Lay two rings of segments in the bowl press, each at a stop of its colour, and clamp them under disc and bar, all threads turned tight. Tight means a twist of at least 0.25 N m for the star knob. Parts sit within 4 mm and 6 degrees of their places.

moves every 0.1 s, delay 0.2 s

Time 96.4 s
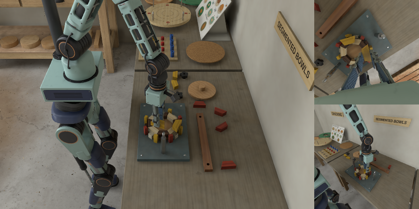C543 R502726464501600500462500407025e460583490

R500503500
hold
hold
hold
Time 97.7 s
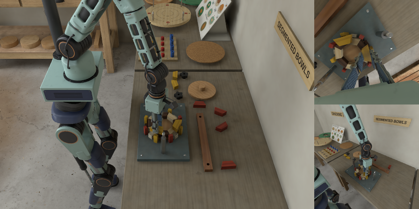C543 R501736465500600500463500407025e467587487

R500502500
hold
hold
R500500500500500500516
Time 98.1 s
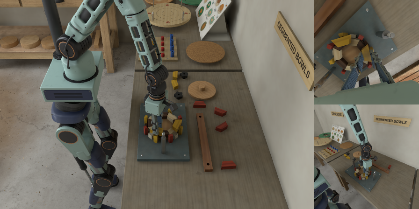C543 R501738464500600500462500407025e469589486

hold
hold
hold
hold
hold
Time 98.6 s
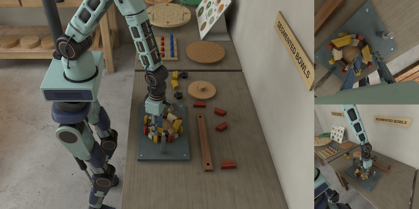C543 R501738464500600500462500407041e469589486

R500492500
R502485500
R509483500500499500500
R520486498500497500500
R535490494500495500500
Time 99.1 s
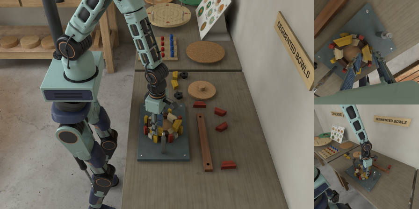C543 R501735465500600500462500407041e466587487

R546494491500493500500
R550498487500491500500
R551500484500490500500
R551502481500490500500
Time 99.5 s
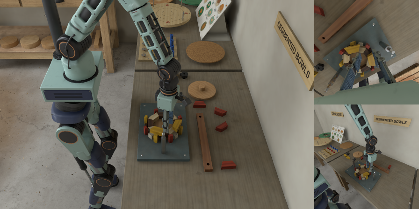C543 R515730462500600500469500405041e470589488

R549503480500490499500
R548504478500490499500
R547505476500491499500
R547506475500491499500
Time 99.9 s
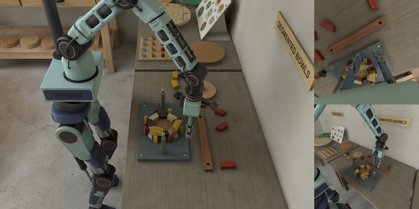C543 R537731455499600500484500401041e481600483

R547507472499490499500
R545508470499490498500
R542510470499491498500
R534512471499493499500
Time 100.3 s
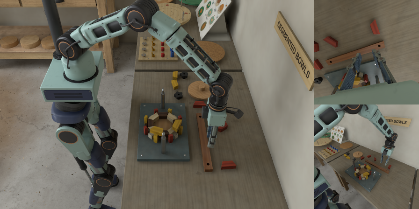C543 R558734444499600500499500400041e491617476

R525514477500496499500
R514516486500498498500
R506516493
R503511498499500499500
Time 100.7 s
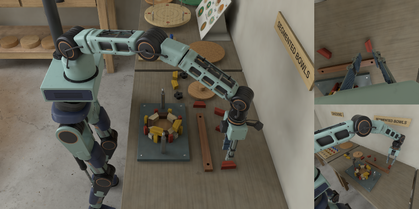C543 R573740433499600501509501400041e498644468

R502506500
R501502500
hold
R500500500
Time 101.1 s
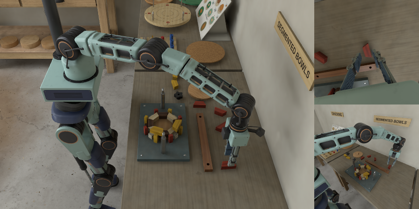C543 R574744432500600500510500400041e499647468

hold
R500500500
hold
hold
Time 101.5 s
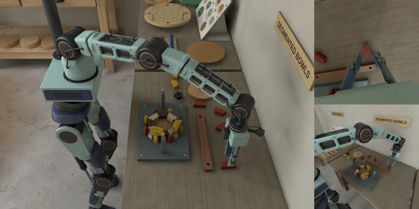C543 R574744432500600500510500400041e499647468

R500506500
R500513500
R500517499500499500500
R500517499
R500513500
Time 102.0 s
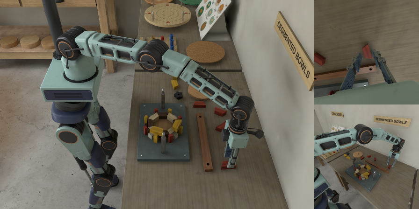C543 R574748432500600500510500400041e499648468

R500507500
R501502500
hold
hold
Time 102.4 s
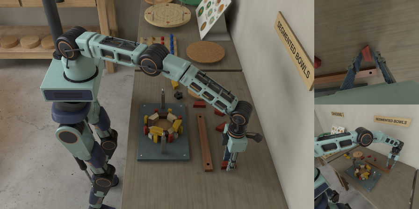C543 R574753432500600500511500401041e499652468

R500500500500500500473
hold
hold
hold
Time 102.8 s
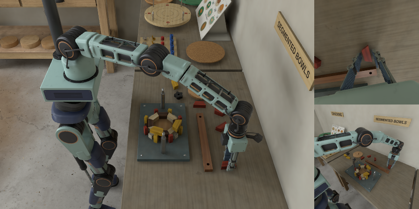C543 R574753432500600500511500401035e500653468

hold
hold
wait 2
R500492500
R499481501
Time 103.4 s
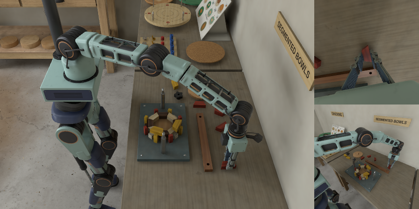C543 R574753432500600500511500401025e500653468

R495468503500499500500
R488462507500497500500
R477461513500495500500
R466465519500494501500
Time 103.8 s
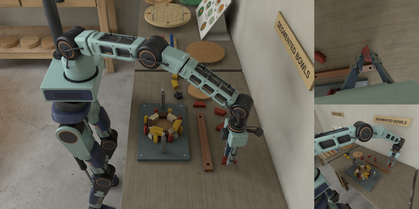C543 R573743432500600500512500401025e499645468

R459473524500494501500
R456481526501494501500
R454486526501493502500
R453488526501493502500
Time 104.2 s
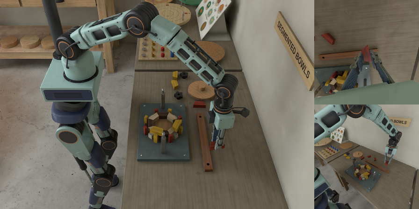C543 R557729441501600499520499402025e490617473

R451490528501493501500
R452493527500494501500
R452496527500494502500
R454499527501494502500
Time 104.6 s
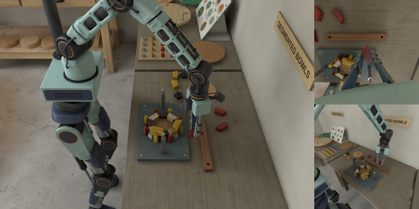C543 R534723453501600499531499405025e473594480

R459504523501495501500
R465509519501496501500
R479514511
R491516505500499501500
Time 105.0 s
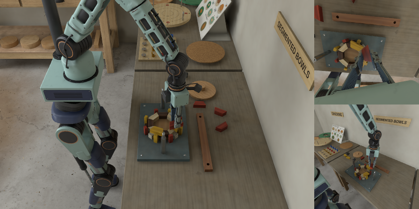C543 R518724462501600500538499407025e465587484

R498513501
R500508501
R500503500
hold
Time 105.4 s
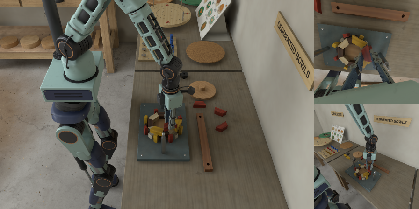C543 R514730464500600500539500408025e466588483

hold
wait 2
R499504500
R498509500
R499512500
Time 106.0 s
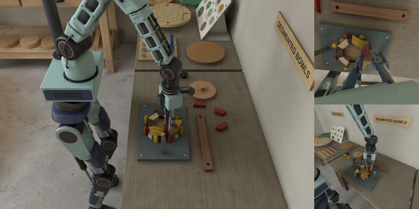C543 R514730464500600500539500408025e467588483

R499511501
R500510501
R500510501
R500508500
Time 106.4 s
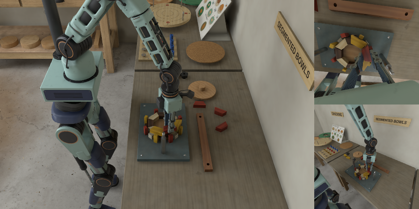C543 R513734464500600500539500408025e469590482

R500504500
R500501500
hold
hold
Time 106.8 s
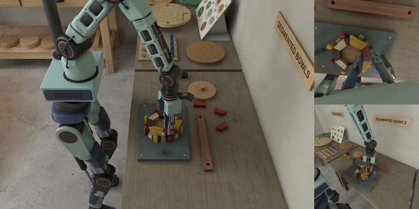C543 R513738464500600500539500408025e471592481

R500500500500500500516
hold
hold
hold
hold
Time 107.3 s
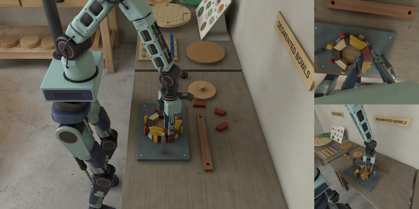C543 R513738464500600500539500408039e471592481

hold
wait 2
R500493500
R501486500
R508483503500499500500
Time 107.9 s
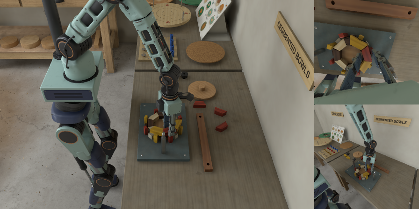C543 R513738464500600500539500408041e471592481

R517485506
R531490509500497500500
R542494512500496500500
R548499514500495500500
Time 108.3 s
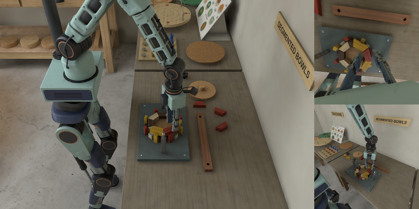C543 R518731466500600500540500409041e469590484

R549502515500494500500
R549504515500494499500
R550504515500495499500
R549506515500495499500
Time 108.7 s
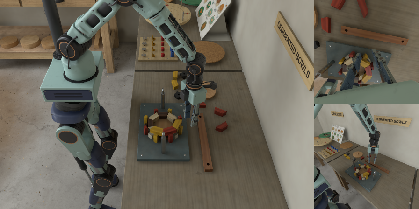C543 R541731473500600500549500413041e481599487

R549507515500495499500
R548509515500495499500
R546511514500495499500
R539514511500496499500
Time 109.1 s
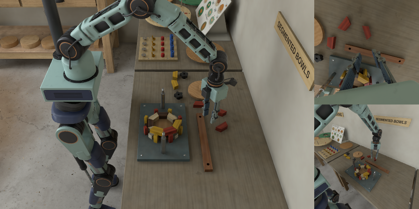C543 R560733479499600500554500416041e490608489

R528516508500497499500
R516517504
R506516502
R501511500
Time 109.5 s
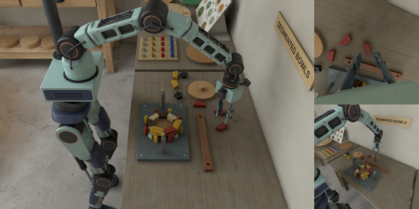C543 R575740484499600500559501419041e499623491

R500506499
hold
R500501500
hold
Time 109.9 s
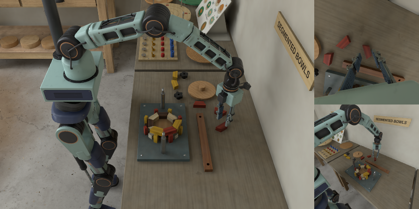C543 R575744484500600500559500419041e501627491

hold
hold
R500506499
R500512498
R500517497
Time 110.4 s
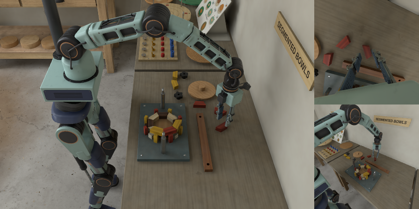C543 R575745484500600500559500419041e501627491

R500517498
R500512500
R500506501
R500503500
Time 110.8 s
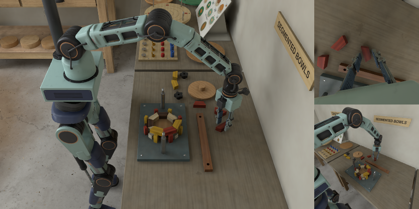C543 R575751483500600500559500419041e502631490

R500501500
hold
R500500500500500500473
R500500500
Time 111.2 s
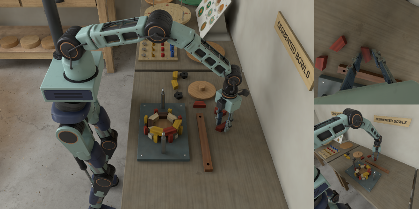C543 R575753483500600500559500419041e503633490

hold
hold
hold
hold
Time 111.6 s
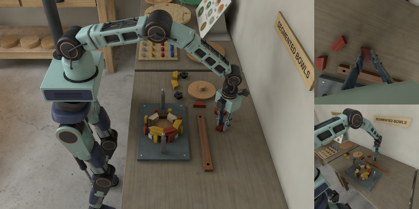C543 R575753483500600500559500419025e503633490

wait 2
R500492500
R499483500
R495471501500501500500
R488464502500502500500
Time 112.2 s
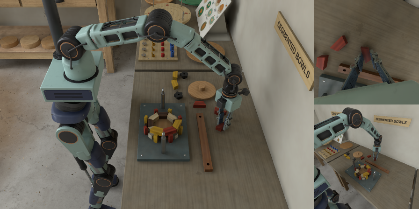C543 R575749483500600500559500419025e502630491

R476462504500503500500
R465468505500504501500
R457474506500504501500
R452480507500504501500
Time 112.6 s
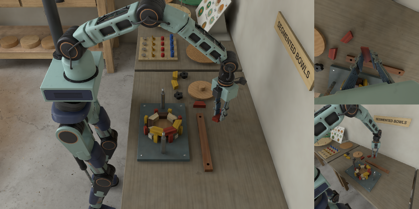C543 R568736485501600500556499417025e496618491

R450485508500504501500
R450488508501504502500
R449490508501504502500
R448491507500505501500
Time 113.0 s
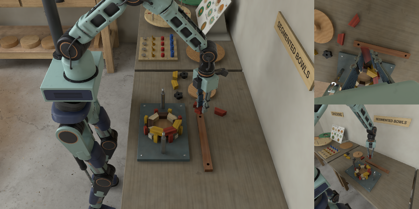C543 R547727487501600500551499414025e483599494

R448493507500505501500
R448495508500504501500
R449498508500504501500
R450500508500504501500
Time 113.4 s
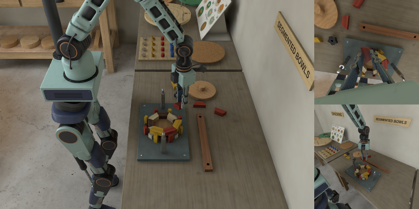C543 R525723490501600500545499411025e469587496

R457505506500503501500
R467510505501502501500
R481514503
R492515501
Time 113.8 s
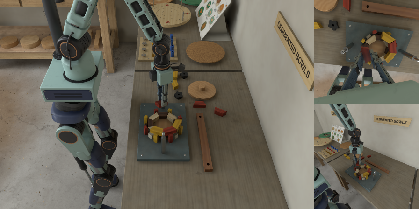C543 R504724493501600500540499408025e458580499

R499511500
R500506500
R500503500
hold
